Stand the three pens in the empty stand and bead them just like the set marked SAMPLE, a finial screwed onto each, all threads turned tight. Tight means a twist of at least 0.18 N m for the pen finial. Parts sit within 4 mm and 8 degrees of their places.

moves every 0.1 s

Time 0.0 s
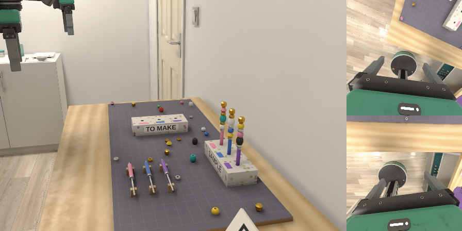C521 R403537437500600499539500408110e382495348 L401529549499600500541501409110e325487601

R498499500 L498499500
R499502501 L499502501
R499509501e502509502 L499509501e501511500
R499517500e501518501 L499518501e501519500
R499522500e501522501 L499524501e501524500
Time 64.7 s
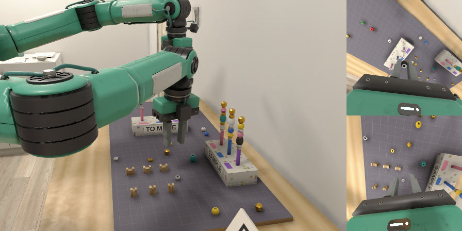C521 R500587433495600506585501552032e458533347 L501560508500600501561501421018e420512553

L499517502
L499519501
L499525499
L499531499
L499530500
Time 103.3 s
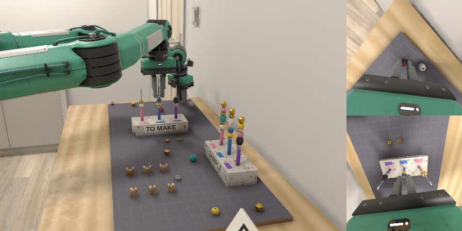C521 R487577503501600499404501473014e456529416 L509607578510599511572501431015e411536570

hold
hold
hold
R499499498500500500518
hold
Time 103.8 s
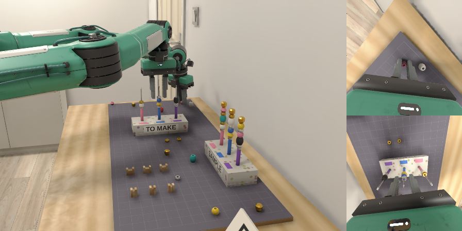C521 R487577503501600499404501473032e456529416 L509607578510599511572501431015e411536570

hold
R499499499
L498494498
L498486497
R500498494 L498476490
R503497484500499500500 L496469476
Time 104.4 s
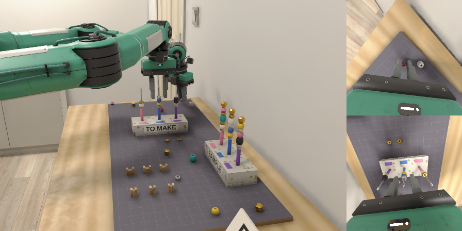C521 R487577503501600499404501473032e456529415 L509602577510599511572501431015e410533570

R509500471500496500500 L495466464e502480497
R515506460500492500500 L495469458
R519512453500490500500 L495471455
R520516453500490501500 L494474455
R520518455500489501500 L494474456
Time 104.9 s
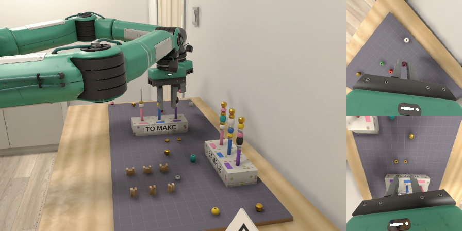C521 R496582483501600499408500460032e462532396 L507586555510599512572501431015e410523570

R520518455500489500500 L494473455
R521518454500490500500 L494473455
R521519453500490500500 L494473454
R521519454500489500500 L495474454e512484481
R521519454500489500500 L494473455
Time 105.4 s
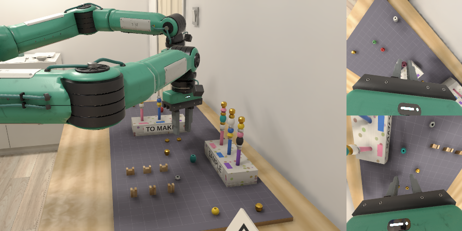C521 R507592458500600499418500442032e463537376 L504573531510599511572501431015e413514563

R517516461500491500500 L494474455
R512511471500494500500 L494475456
R507506483500496500500 L495477462
R503502493 L496482472
L497490483
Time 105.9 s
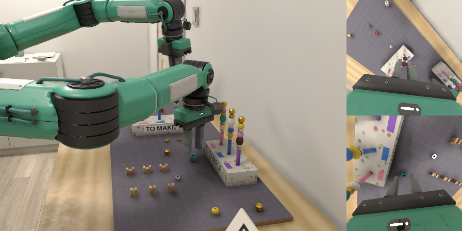C521 R513598445500600499425499434032e463540367 L502560510510599512572501431015e417507554

R499499500
hold
L499499500
hold
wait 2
R498499501 L499499501
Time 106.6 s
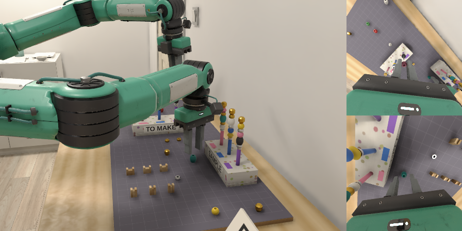C521 R513598445500600499425499434032e462540367 L502560508510599511572501431015e418507554

hold
hold
R499499500 L498500500
hold
R499500500 L499500499
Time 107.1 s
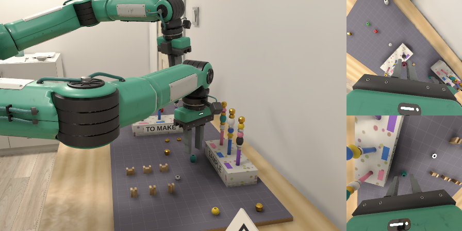C521 R513598445500600499425499434032e463540367 L502560509510599511572501431015e418507554

R500506500 L500505499
R500513500 L500512499
R500516500 L500517500
R499514499 L499520500
R499510499 L498525499
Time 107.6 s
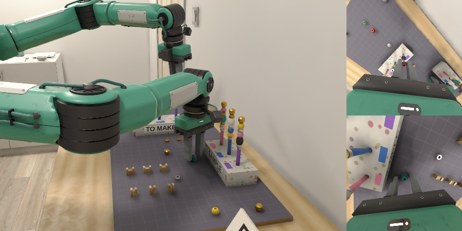C521 R514604445500600499425499434032e462543368 L502567509510599511572501431015e419510554

R499505499 L499527499
R499502500 L499521500
R499501500500500499482 L499512500
R499500500 L499506500
L499503499
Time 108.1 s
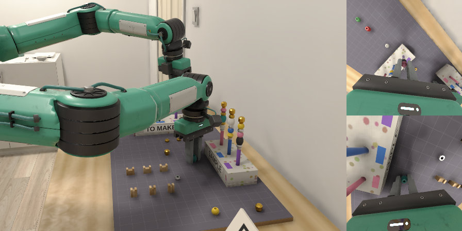C521 R514607445500600499425500434018e462544368 L502577509510599511572501431015e420515555

L499501500
hold
R499499499500500500495 L498499500
hold
hold
R499499500
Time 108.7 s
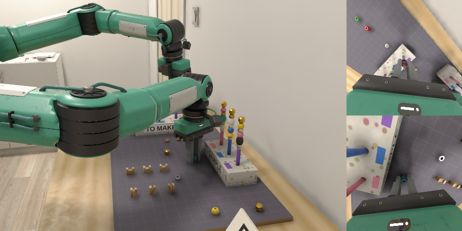C521 R514607445500600499425500434018e462544368 L502577509510599511572501431015e419515555

hold
hold
L499499499500500500517
hold
hold
L499499500
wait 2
R498494500 L501496503
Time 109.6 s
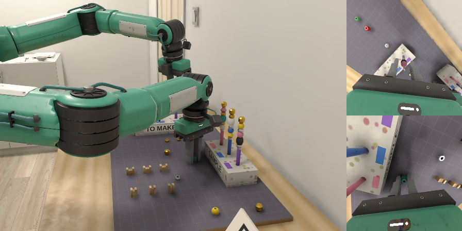C521 R514607445500600499425500434018e462544368 L502577509510599511572501431032e420515555

R498486501 L506490508e502496495
R494477507 L507488519499500500500
R485470517500499500500 L504490531499500501500
R478467527499498500500 L496496541499499501500
R474469534499497500500 L487503544499500501500
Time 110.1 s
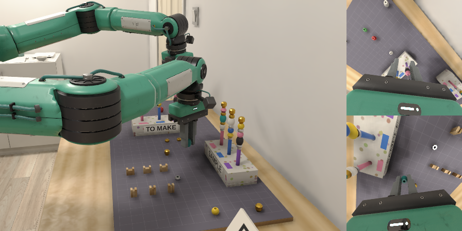C521 R509595452501600499426500433018e463539371 L504574521509599510573501431032e416514559

R472472536500497500500 L477510543498500501500
R472473535500497500500 L469513539498500502500
R473473534500497501500 L463513534
R473473534501497501500 L460513531499500501500e467505531
R472474534501497500500 L458514529499500502500
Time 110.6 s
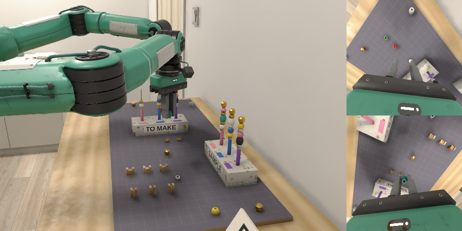C521 R494580471500600499430499429018e463532384 L488581542506600507572500431032e400518578

R472474534500497500500 L457513527499500502500
R473474534500497500500 L456513526498500502500
R473473534500498500500 L455513525
R472473534500498500500 L454513524499500502500
R473474533500497500500 L454513524499500502500
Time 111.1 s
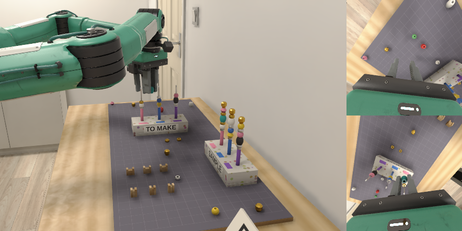C521 R480566491500600498433499425018e460524401 L464588556504600504572500431032e377523592

R477478528501497500500 L455513524498500502500e457508517
R483483521 L455514524
R489489512 L455513524499499502500
L455514524499500502500
L461512520499500502500
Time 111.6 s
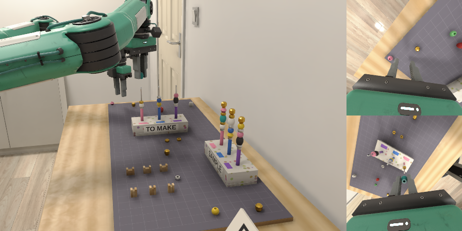C521 R472559501500600499435500424018e456519410 L440596570501600501572500431032e352530600

L470508515
L483504509500500501500
L493501503
hold
hold
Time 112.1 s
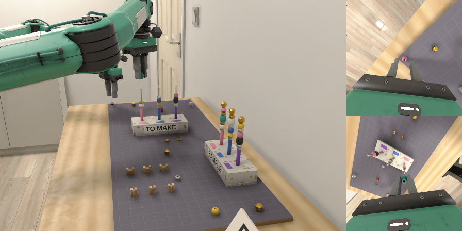C521 R473559501500600499435500424018e457520410 L432599574499600501572501431032e343532601

hold
hold
hold
R499499498
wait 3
R498506499 L499506498499500500500
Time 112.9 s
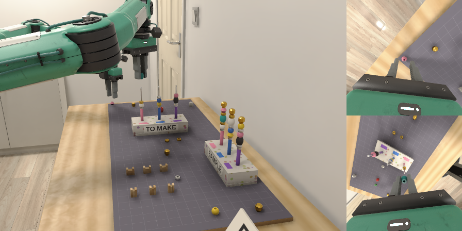C521 R473559500500600499435500424018e457520410 L432599574499600501572501431032e343532601

R498513499 L498514497
R499519499 L498517498
R499521499 L499513498
R499526499 L499509498
R499530499 L499505499
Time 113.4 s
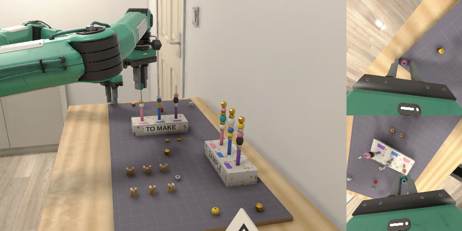C521 R472570501500600499435500424018e458525409 L431606574499600500572500431032e344534601

R499524498 L500502499
R499513499 L500501499500500500481
R499506499
R499503499
hold
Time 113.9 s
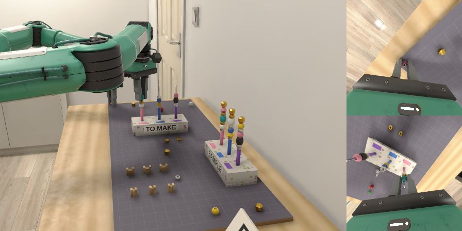C521 R472578501500600499435500424018e458529409 L432607574499600500572500431016e344534601

R499500498 L499499499
L499499499500500499496
hold
hold
hold
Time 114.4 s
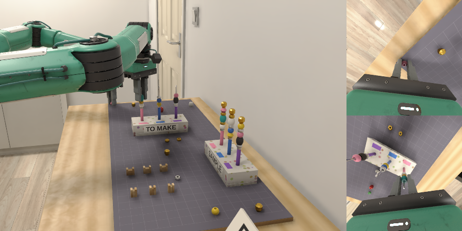C521 R472578500500600499435500424018e458530409 L431607574500600499572500431016e344534601

R499499499500500500514
hold
hold
hold
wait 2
R503498496
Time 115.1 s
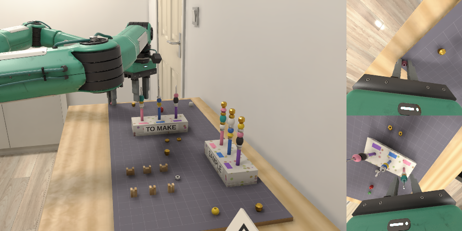C521 R472578500500600499435499424032e458530409 L431607574500600499572500431016e344534601

R509497491
R516499482500499500500
R523504471500498500500
R527509463500496500500
R528512461500492500500
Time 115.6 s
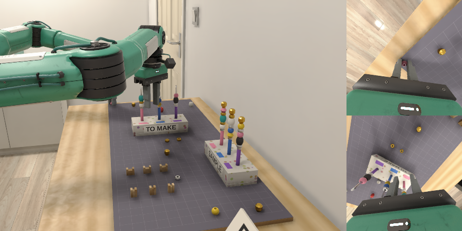C521 R483581487500600499439499421032e461531399 L432607574500600499572500431016e344534601

R528516466500489500500
R530521472500489499500
R531525484500489499500
R532529497500489500500
R526525506500491500500
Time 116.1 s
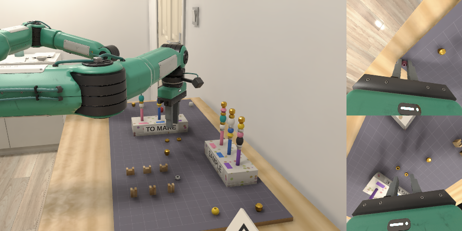C521 R500594478500600499457499410032e462537393 L431607574500600500572500431016e344534601

R518519509500493500500
R510510507500496499500
R504503502
hold
R499499499
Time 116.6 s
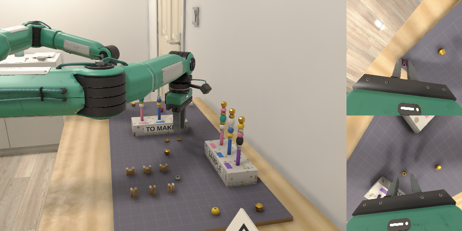C521 R504598481501600499461499408032e461540398 L431607574500600500572500431016e344534601

hold
hold
R499507499
R499515499
R499517499
R499514499
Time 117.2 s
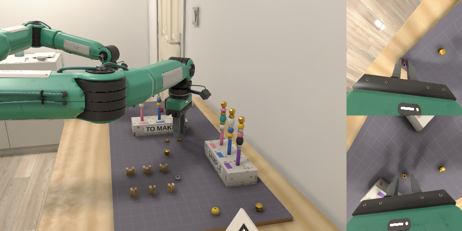C521 R504602481501600499461499408032e461543399 L431607574500600499572500431016e344534601

R499510499
R499505499
R499502499
R499501498
R499500498500500500478
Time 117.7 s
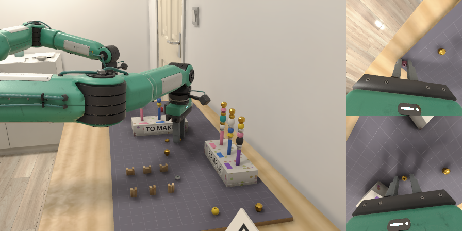C521 R504607481501600499461499408032e461545399 L431607574500600499572500431016e344534601

hold
hold
hold
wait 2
R497491500
R494482502
